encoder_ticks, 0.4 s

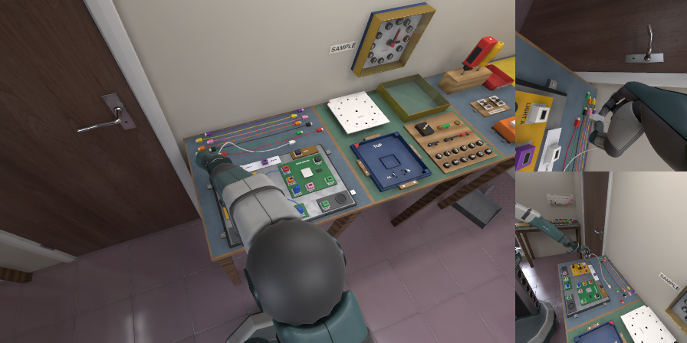R joints -102 50 88 -12 -56, -70 710 80, 39 55 -74, -80 60 2, 3, tips 17 34 106, 18 58 109, 6 45 62. Torso joints 640. Base. Head 77 58. Camera -45 240 743, 11 51 -85, 98 -22 0
889,2614,3049,1908,1414,3,17,34,106,18,58,109,6,45,62,640,0,0,2048,2928,2712

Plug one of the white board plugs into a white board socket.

894,2609,3066,1890,1351,0,19,45,100,21,46,101,6,45,62,640,0,0,2048,2926,2712
